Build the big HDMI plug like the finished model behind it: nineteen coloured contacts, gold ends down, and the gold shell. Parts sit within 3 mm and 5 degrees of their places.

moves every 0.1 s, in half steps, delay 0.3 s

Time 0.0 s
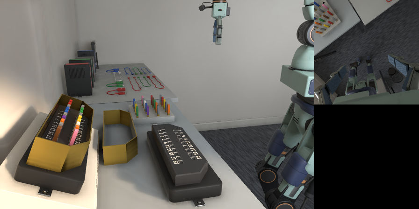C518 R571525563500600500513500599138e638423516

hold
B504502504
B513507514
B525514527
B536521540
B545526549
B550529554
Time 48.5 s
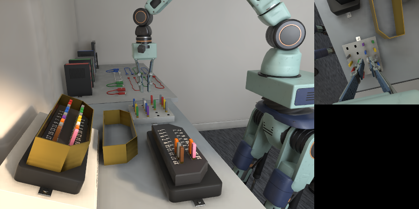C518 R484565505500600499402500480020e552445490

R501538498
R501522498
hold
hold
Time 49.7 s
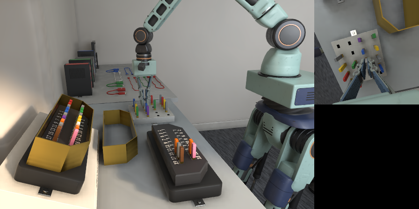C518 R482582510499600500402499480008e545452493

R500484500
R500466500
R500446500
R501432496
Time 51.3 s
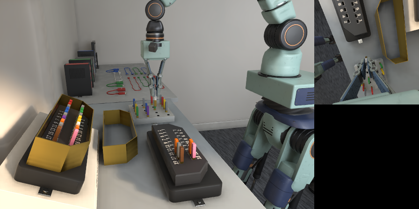C518 R495560469499600500402499480007e564435475

R530500400
R530500400
R528500400
R528500400
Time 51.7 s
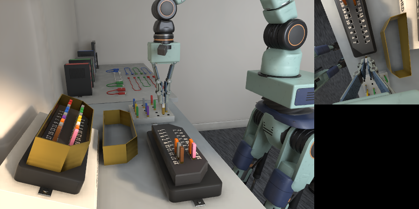C518 R501560450499600500402499480007e568434467

R531500399
R531500399
R530504402e506514453
R528508408e504516453
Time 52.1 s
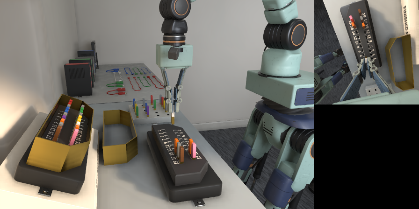C518 R509560425499600500402499480007e570435459

R520518431
R513526456
R507526481
R499516496
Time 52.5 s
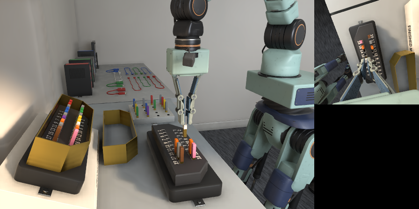C518 R516561404499600500402499480007e571438449

R500508500
hold
hold
hold
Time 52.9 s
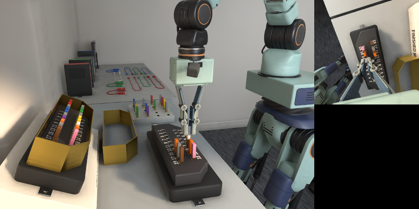C518 R517566400499600499402499480007e570440445

R500504500
R500512500
R500526500
R500536500
R500530500
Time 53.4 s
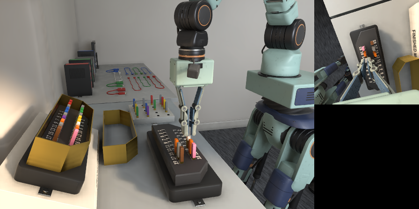C518 R517567400499600499402499480007e569441445

R498518499500500500513
R500508500
hold
hold
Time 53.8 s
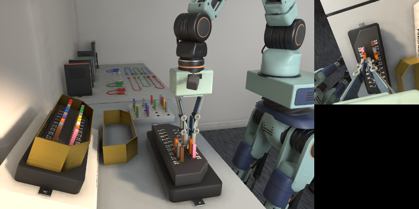C518 R517573400499600499402499480007e567443443

hold
hold
hold
R500476500
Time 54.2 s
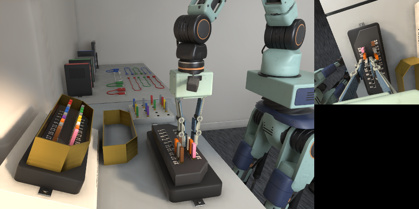C518 R517574400499600499402499480020e566444442

R499452504
R493432521
R485426543
R477448572
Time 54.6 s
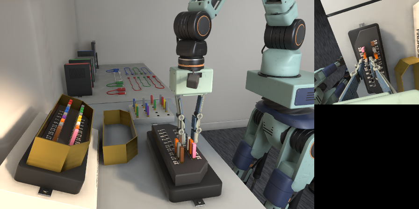C518 R517570400499600499402499480020e567443443

R470478593
R466498603
R466504605
R466506603
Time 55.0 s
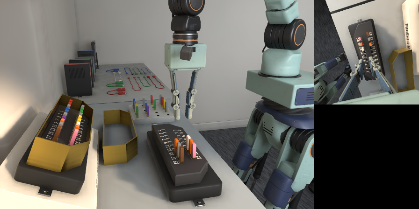C518 R514558410499600499402499480020e572436452

R465506606e490500530
R465506606
R466506603
R466506605
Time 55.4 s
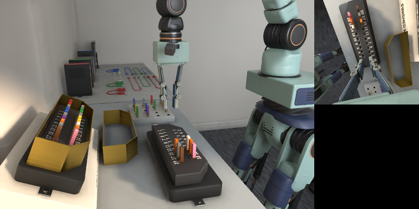C518 R506558432499600499402499480020e570434461

R466506605
R468506605
R466508605
R466514605
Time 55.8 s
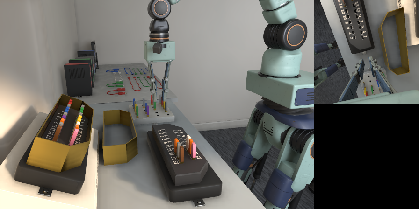C518 R498560455499600499402499480020e566435469

R468522599
R475542578
R483562555
R491568526
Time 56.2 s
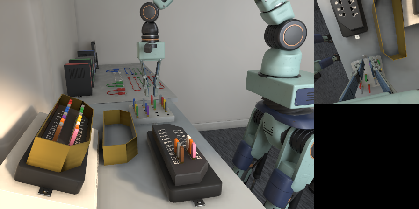C518 R490562481499600499402499480020e560438478

R497562508
R501552498
R501540498
R501522498e488510492
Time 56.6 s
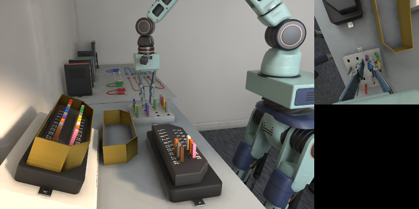C518 R486575491500600499402500480020e551445484

hold
hold
hold
hold
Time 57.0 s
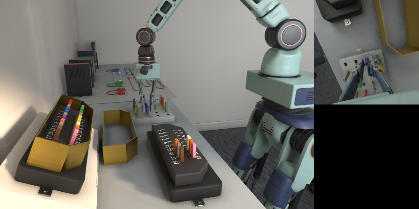C518 R486582491499600500402499480020e547449483

R500500500
R500500500500500500480
hold
hold
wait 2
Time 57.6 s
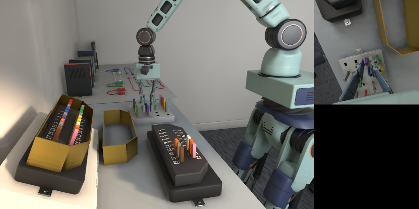C518 R486582491499600500402499480018e547449483

hold
R500492500
R500476500
R500454500
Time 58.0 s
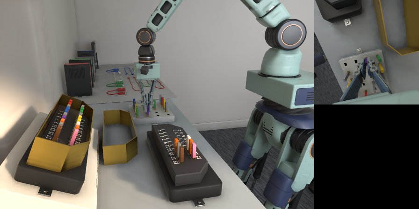C518 R486582491499600500402499480007e547449483

R500436500
R503426486
R509424463
R515440433
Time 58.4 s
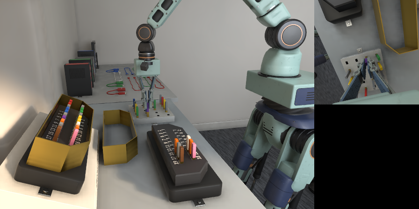C518 R486579491499600500402499480007e550446483

R520468412
R522488400
R523498398
R523500398
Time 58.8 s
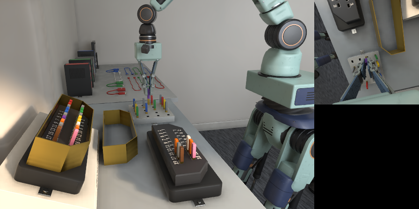C518 R488562483499600500402499480007e559439479

R523500396
R523500396
R523500396498500499500e509502455
R522500400
